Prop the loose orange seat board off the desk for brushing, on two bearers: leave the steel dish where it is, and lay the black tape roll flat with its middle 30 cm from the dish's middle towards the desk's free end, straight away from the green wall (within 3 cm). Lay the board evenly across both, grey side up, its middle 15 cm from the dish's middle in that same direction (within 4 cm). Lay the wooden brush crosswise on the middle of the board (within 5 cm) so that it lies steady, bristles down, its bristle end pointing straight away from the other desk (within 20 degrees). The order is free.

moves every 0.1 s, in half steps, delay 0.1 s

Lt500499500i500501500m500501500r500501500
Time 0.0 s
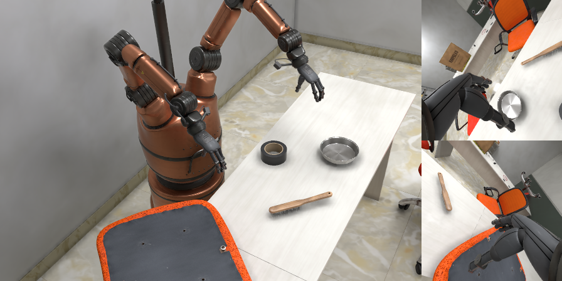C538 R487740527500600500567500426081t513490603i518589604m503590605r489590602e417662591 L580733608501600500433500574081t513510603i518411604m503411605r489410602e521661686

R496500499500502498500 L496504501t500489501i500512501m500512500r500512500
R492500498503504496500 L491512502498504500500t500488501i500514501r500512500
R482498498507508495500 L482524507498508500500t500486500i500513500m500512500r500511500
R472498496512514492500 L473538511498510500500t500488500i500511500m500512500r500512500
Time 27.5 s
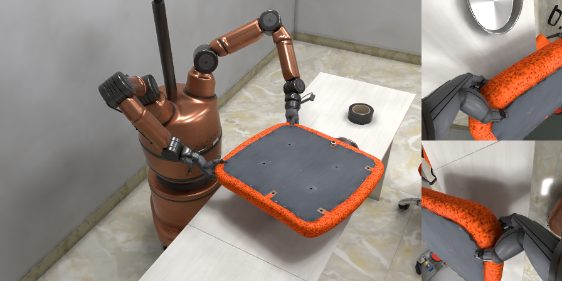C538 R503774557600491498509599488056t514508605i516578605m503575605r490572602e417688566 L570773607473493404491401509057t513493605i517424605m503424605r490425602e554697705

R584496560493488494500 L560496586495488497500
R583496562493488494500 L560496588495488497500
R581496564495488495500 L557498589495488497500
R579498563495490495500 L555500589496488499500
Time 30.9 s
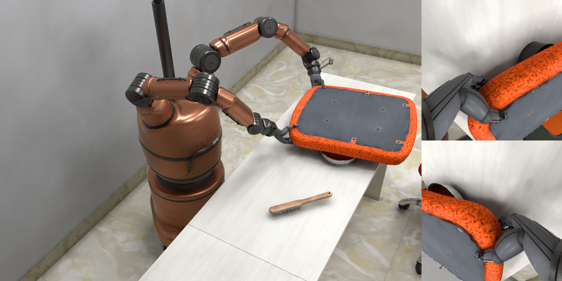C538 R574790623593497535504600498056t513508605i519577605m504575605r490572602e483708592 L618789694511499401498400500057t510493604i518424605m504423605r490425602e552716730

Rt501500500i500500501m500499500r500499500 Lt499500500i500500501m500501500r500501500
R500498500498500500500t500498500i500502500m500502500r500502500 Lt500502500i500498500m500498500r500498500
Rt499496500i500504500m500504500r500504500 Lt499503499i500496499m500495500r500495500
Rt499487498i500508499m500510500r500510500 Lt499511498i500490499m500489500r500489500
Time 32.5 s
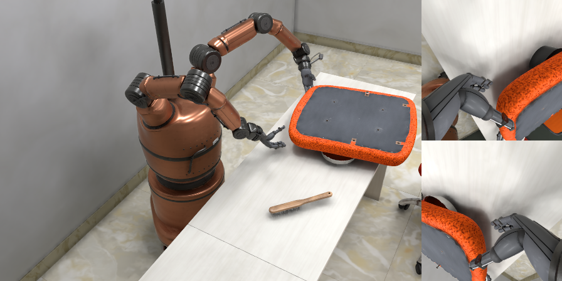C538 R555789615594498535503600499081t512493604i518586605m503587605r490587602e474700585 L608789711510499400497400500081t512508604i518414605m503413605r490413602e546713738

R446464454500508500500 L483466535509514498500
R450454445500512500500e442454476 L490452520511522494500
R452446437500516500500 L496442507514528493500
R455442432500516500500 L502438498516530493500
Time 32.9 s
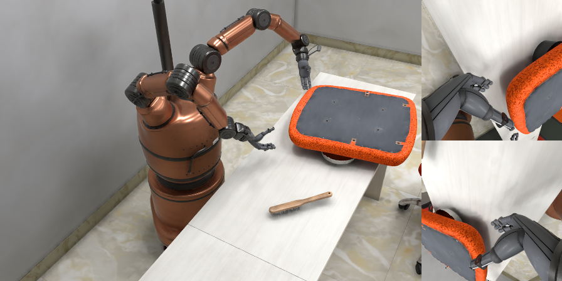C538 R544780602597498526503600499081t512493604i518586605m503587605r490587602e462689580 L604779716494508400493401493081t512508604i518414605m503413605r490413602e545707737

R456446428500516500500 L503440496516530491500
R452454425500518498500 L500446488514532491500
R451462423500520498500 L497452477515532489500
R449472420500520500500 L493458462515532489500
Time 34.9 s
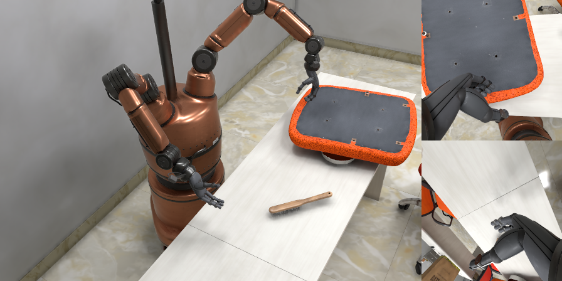C538 R486767508587498450501600497081t512493604i518586605m503587605r490587602e413683569 L583759642434570472427432500050t513492605i518430605m503429606r490429602e539674697

R465498444500514500500 L474498417506530483500
R475500462500510500500 L474498415504530480500
R489498483 L474498417504530480500
L474498419504530480500
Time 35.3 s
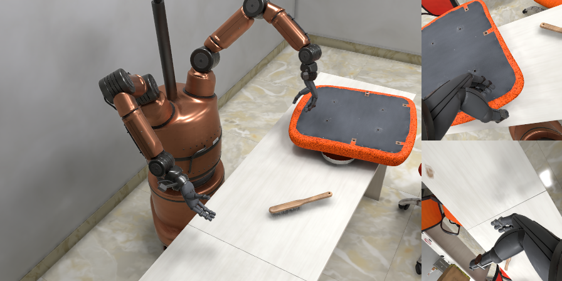C538 R480767499583498444501600497081t512493604i518586605m503587605r490587602e411685567 L578759624441580490420442515050t513492605i518430605m503429606r490429602e539675687

L476498419504530480500e499508455
L474500419504530480500
L473502421502528480500
L473504421502528480500
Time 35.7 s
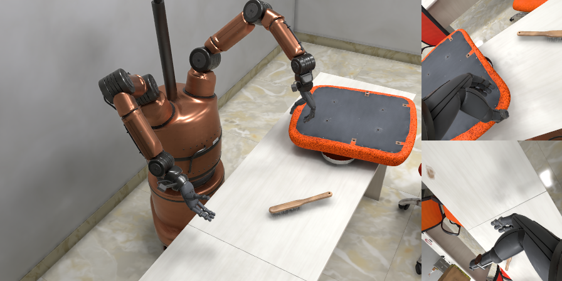C538 R481767499583498444501600497081t512493604i518586605m503587605r490587602e411685568 L572759606453588505417454532050t513492605i518430605m503429606r490429602e539676676

L473504421502530480500
R500500500 L475508421500530480500
L475514423500530480500
L474518425500530480500
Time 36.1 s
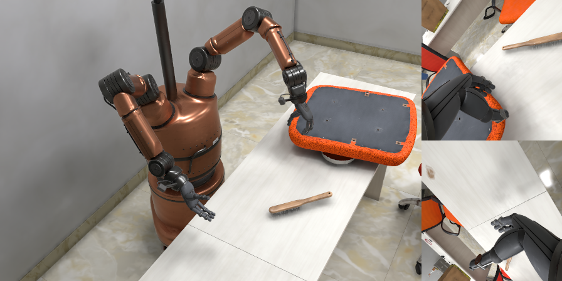C538 R481767499583498444501600497081t512493604i518586605m503587605r490587602e412685567 L567762587472595516422468553050t513492605i518430605m503429606r490429602e537680663

L473522423500530480500
L474526425500530480500
L474530425500530480500
L474532425498530479500
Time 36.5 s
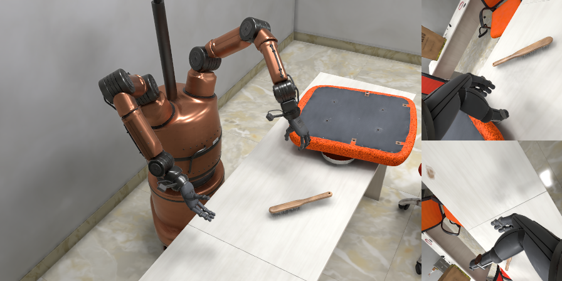C538 R481767499583498444501600497081t512493604i518586605m503587605r490587602e412685567 L562768572489597521430478568050t513492605i518430605m503429606r490429602e533686649

L474534427498528479500e482538447
L474536429498528479500
L474540427498530479500
L474542427498530479500
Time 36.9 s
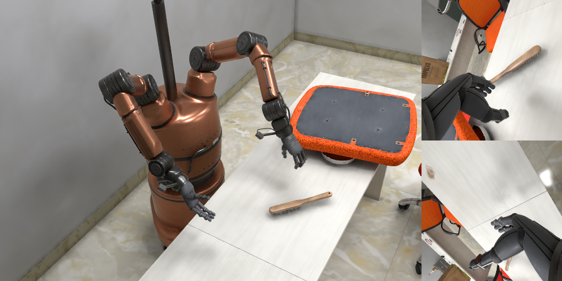C538 R481767499583498444501600497081t512493604i518586605m503587605r490587602e411685568 L557776556509598520445488583050t513492605i518430605m503429606r490429602e528695637

L474546429498530479500
L475546432496530479500
L479544434496528481500
L479542441497524483500
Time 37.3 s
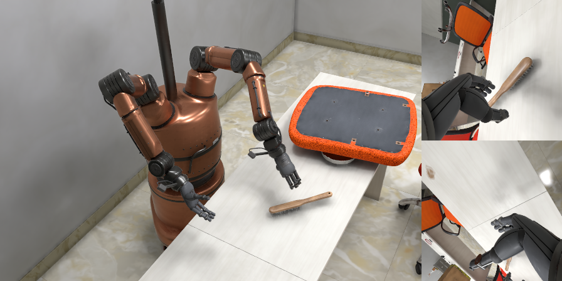C538 R481767499583498444501600497081t512493604i518586605m503587605r490587602e411685568 L552786540528595514464497593050t513492605i518430605m503429606r490429602e521708626

L483534452497520485500
L488522467498514491500
L495508487499506496500
hold
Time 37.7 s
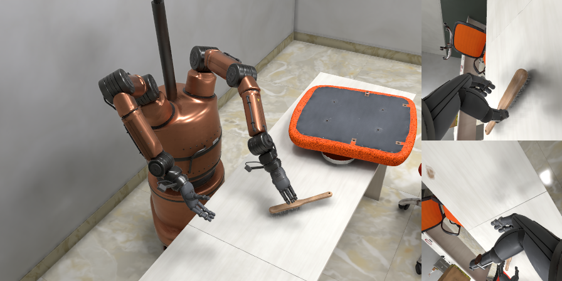C538 R481767499583498444501600497081t512493604i518586605m503587605r490587602e411685568 L550791532536593510474500596050t513492605i518430605m503429606r490429602e518716622

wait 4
R500500500
L500500500
hold
hold
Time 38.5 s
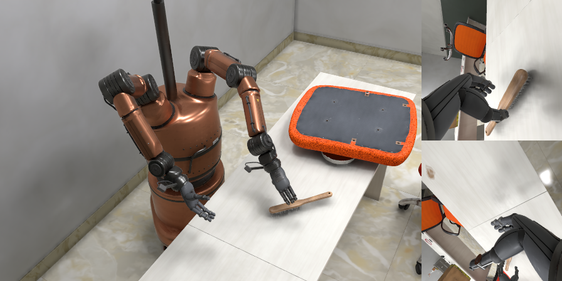C538 R481767499583498444501600497081t512493604i518586605m503587605r490587602e412685567 L550791532537593510474500596050t513492605i518430605m503429606r490429602e517716622

hold
L500506500
L500514500
L500526500
L500536500
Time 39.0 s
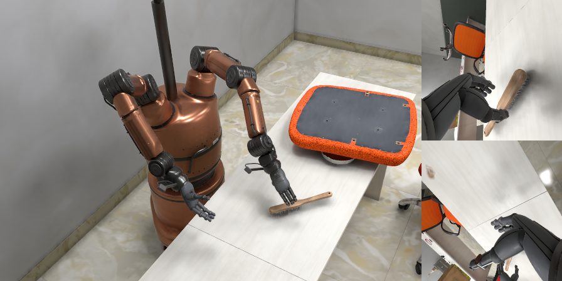C538 R481767499583498444501600497081t512493604i518586605m503587605r490587602e412685567 L550794532536593510474500596050t513492605i518430605m503429606r490429602e517718621

L502540500
L506538499
L506534501
L504526503
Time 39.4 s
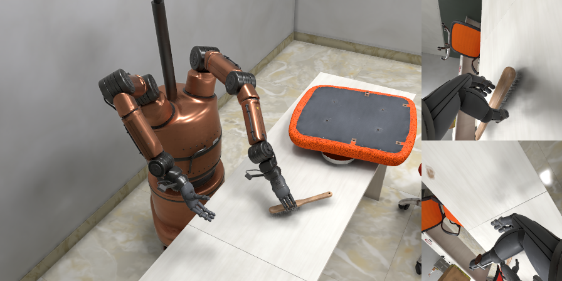C538 R481767499583498444501600497081t512493604i518586605m503587605r490587602e412685567 L551802532536593510474500596050t513492605i518430605m503429606r490429602e517725620

L502512500
hold
hold
L500500502t500495500i500505500m500505500r500505500
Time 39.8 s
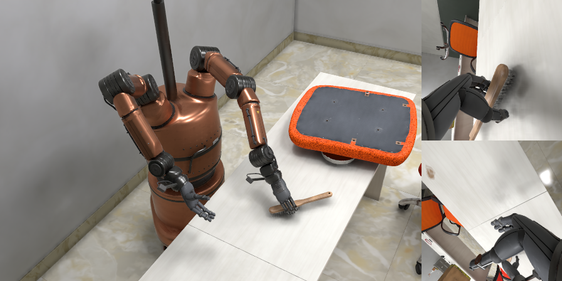C538 R481767499583498444501600497081t512493604i518586605m503587605r490587602e412685567 L551805532537593510474500596050t513492605i518430605m503430606r490429602e516727620

hold
Li500505500m500505500r500505500
L500498500t500496500i500505500m500506500r500505500
Lt500496500i500505500m500506500r500505500
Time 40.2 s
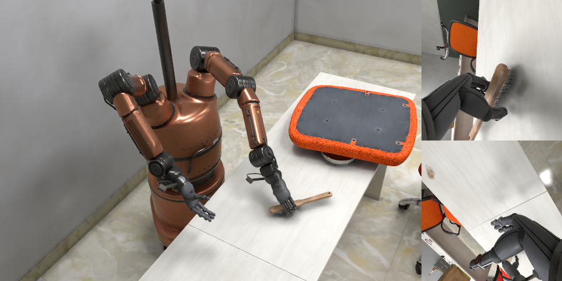C538 R481767499583498444501600497081t512493604i518586605m503587605r490587602e412685567 L551805532537593510474500597039t513487605i518436605m503436606r490435602e516726620

Lt500496500i500505500m500506500r500505500
Lt500496500i500505500m500506500r499505500
Lt500495500i500505500m500506500r499505500
Lt500495500i500505500m500506500r500505500
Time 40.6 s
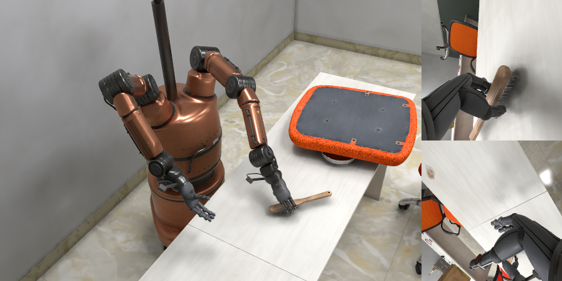C538 R481767499583498444501600497081t512493604i518586605m503587605r490587602e412685567 L551805532537593510474500597027t513482605i518442605m503444606r489441602e516726620

Lt500495500i500505500m500506500r500506500
Lt500495500i500505500m500506500r500506500
Lt500500499i500505500m500501499r500501500
Li500506500
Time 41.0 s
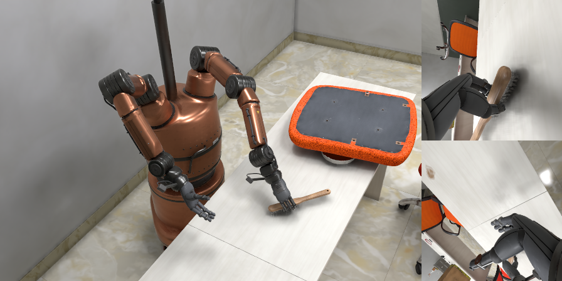C538 R481767499583498444501600497081t512493604i518586605m503587605r490587602e412685567 L551805532537593510474500597021t513480605i518447606m503448606r489445603e516726620

Lt500492498i500503499m500504498r500502499
Lt501483496i499505497m500506498r500503499
Lt502476494i499509496m500507498r500503499
L500496500t501477493i499510496r501503499
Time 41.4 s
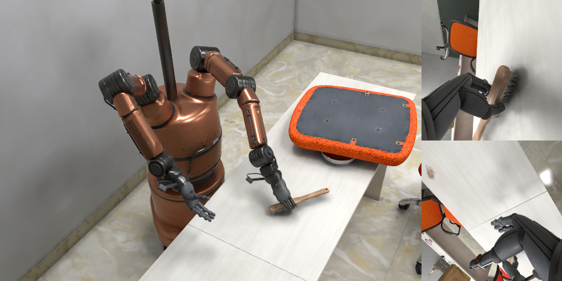C538 R481767499583498444501600497081t512493604i518586605m503587605r490587602e412685567 L551805532537593510474500596018t514478604i517448605m503449605r489446602e516726620

L500486500i500512496m501508497
L500470500t500480494
L500448500
L500432502
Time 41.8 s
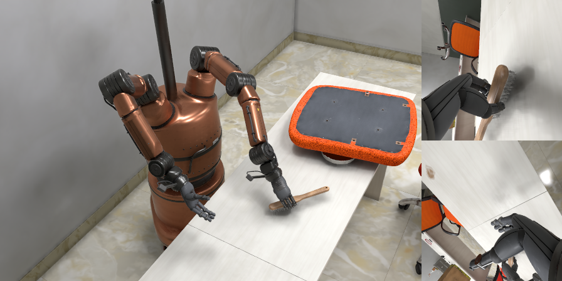C538 R481767499583498444501600497081t512493604i518586605m503587605r490587602e412685567 L551799532537593510474500596017t514478605i518448605m503449606r490446602e517722620

L498434502
L498446500
L500468500
hold
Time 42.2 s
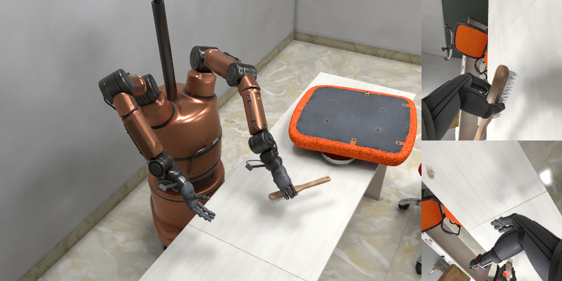C538 R481767499583498444501600497081t512493604i518586605m503587605r490587602e412685567 L551788532537593510474500596017t514478605i518448605m503449606r490446602e518714622

hold
L500498500
L500496502
L504492509500502500500e514492509
L511484517500506500500e523478519
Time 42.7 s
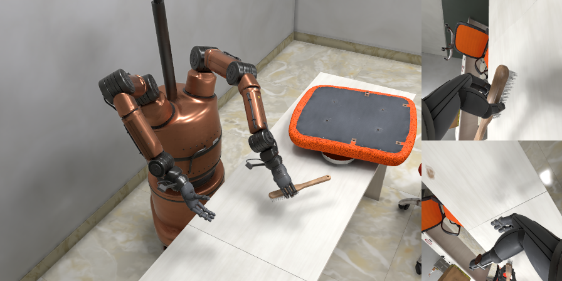C538 R481767499583498444501600497081t512493604i518586605m503587605r490587602e411685567 L552787533537593510474500597017t514478605i518448605m503449606r490446602e519713623

L522472533500508500500
L529458547500512500500
L539452559500514502500
L547446569500516500500
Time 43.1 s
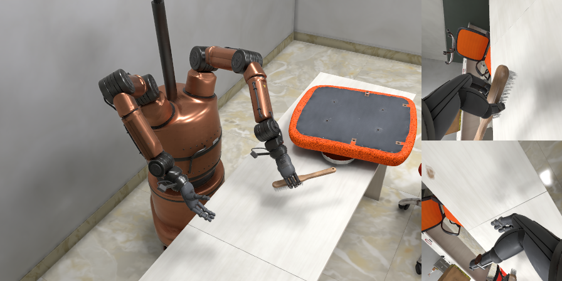C538 R481767499583498444501600497081t512493604i518586605m503587605r490587602e411685567 L558779542537593506483500599017t514478605i518448605m503449606r490446602e526701632

L548446575500518500500
L549452577500520500500
L553460580502520500500
L555470583502520500500
